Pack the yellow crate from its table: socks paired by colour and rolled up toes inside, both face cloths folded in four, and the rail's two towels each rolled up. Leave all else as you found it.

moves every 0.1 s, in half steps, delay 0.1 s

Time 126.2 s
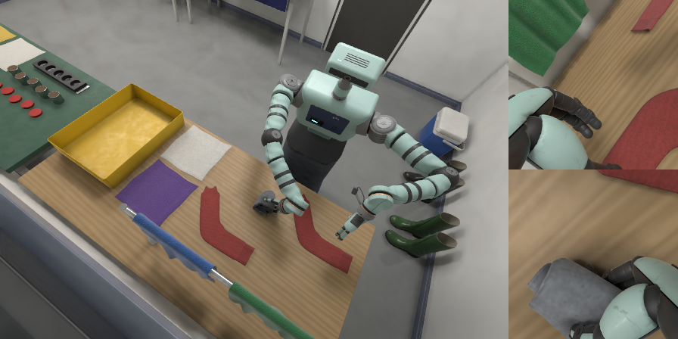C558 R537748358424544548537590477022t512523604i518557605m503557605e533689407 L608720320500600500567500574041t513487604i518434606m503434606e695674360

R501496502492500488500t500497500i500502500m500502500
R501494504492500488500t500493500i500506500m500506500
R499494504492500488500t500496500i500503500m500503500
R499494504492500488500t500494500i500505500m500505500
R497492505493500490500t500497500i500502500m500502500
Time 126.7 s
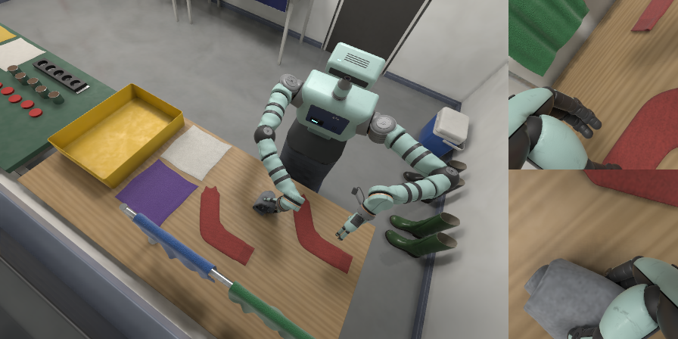C558 R537748358430556544548583470032t512518604i518562605m503562605e526689409 L608720320500600500567500574041t513487604i518434606m503434606e695674360

R497492505493500490500t500495500i500504500m500504500
R499492502493500490500t500497500i500502500m500502500
R499492502493500490500t500495500i500504500m500504500
R501492504492502488500t500497500i500502500m500502500
R501490502492502488500t501495500i500505500m500505500
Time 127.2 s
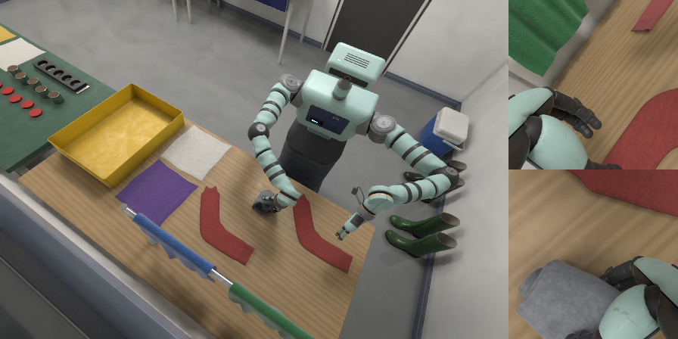C558 R537747358436565540555576465041t512513604i518566605m503566605e521688412 L608720320500600500567500574041t513487604i518434606m503434606e695674360

R504488501492500486500t501498500i500502500m500502500
R508484498491500484500t500494500i499506500m500506500
R509482495490500486500t500498500i499502500m500502500e489494505
R509480495490500486500t500494500i500506500m500506500
R510480497489500484500t500498500i500501500m500502500
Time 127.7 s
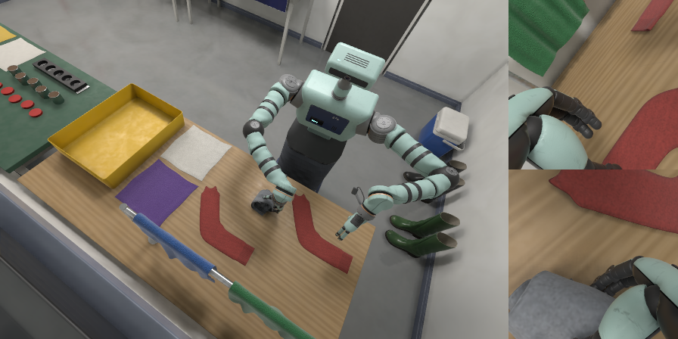C558 R540744357446577534565564459053t513507604i517572605m503572605e515687415 L608720320500600500567500574041t513487604i518434606m503434606e695674360

R506478498489500482500t500494500i500506500m500506500
R501478502488500480500t500498500i500501500m500501500
R495480505485500477500t500494500i500505500m500505500
R491480507484500473500t500498500i500501500m500502500
R490478509484500471500t500495500i500505500m500505500
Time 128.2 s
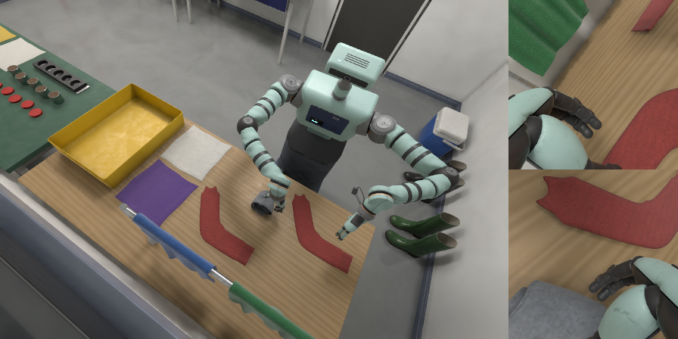C558 R541739356462589524576545452065t513501604i518578605m503578605e506688421 L608720320500600500567500574041t513487604i518434606m503434606e695674360

R488476510482500472500t500498500i500502500m501502500
R487476512481500470500t500496500i500505500m501504500
R483478513482500472500t500498500i500502500m500502500
R481478514484500473500t500496500i500503500m500504500
R483480513485500477500t500498500
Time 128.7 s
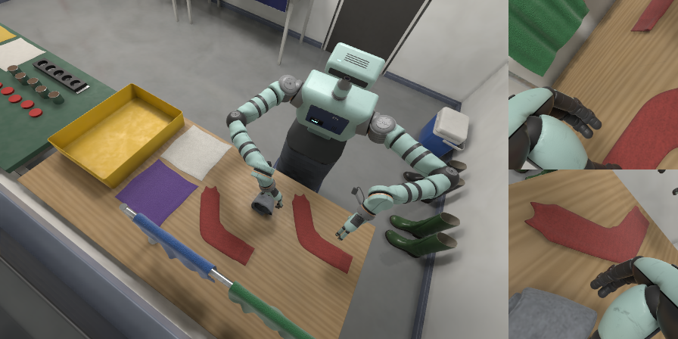C558 R538734357487599508584515447074t512496604i518583605m504582605e496694433 L608720320500600500567500574041t513487604i518434606m503434606e695674360

R484484511489500482500t500498500i500502500m500503500
R488486510492500486500
Ri500501500
R499496502
hold
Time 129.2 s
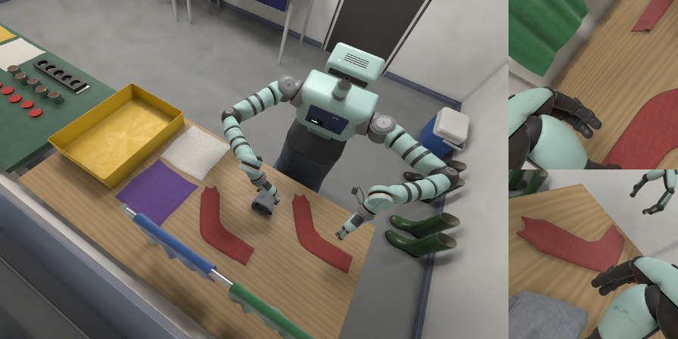C558 R535731359500600500585500447080t512493604i518586605m503586605e492697438 L608720320500600500567500574041t513487604i518434606m503434606e695674360

hold
R502502508497498497500t500499500i500501500m500501500
R501510512496496493500t500498500i500502500m500502500
R500516515495492491500m500502500
R500522516493490490500t501498500i500501500m500502500
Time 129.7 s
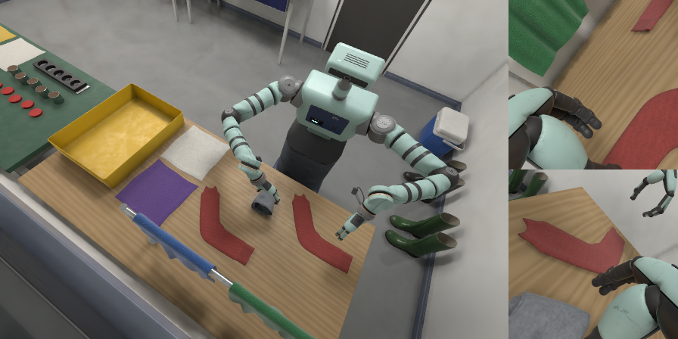C558 R536733360504600498586496449081t512492604i518587605m503587605e492700440 L608720320500600500567500574041t513487604i518434606m503434606e695674360

R502526514492490488500t501498499i500503499m500502500
R501526510492490488500m500502500
R500526506t500499500
R501528504499498498500
R501530504
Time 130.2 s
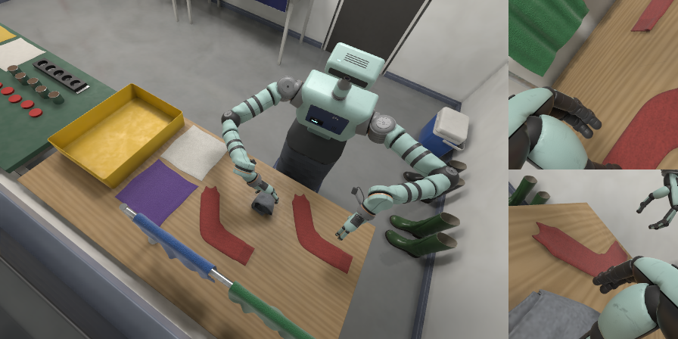C558 R536741362513599494589486456081t513490603i518589604m503589605e492708444 L608720320500600500567500574041t513487604i518434606m503434606e695674360

R501530502
R501530502
R501530502
R501526502
R501516502
